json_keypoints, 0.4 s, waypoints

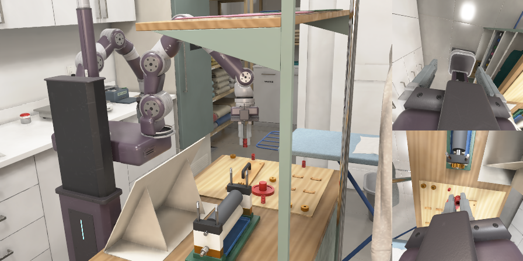R 105 -525 255, -18 -7 -98, -32 95 -1, 15. L 444 134 178, 0 0 -100, 0 -100 0, 94. Base. Camera -1117 -1024 693, 83 47 -28, 48 -88 -5
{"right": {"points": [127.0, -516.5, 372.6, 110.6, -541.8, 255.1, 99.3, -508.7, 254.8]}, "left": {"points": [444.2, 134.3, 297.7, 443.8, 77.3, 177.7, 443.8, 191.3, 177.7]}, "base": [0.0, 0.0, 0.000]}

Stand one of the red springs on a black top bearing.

{"right": {"points": [36.0, -559.3, 377.5, 13.4, -574.6, 260.2, 11.6, -554.7, 259.7]}, "left": {"points": [443.5, 134.2, 298.0, 443.4, 77.2, 177.9, 443.4, 191.2, 178.0]}, "base": [0.0, -0.2, 0.001]}
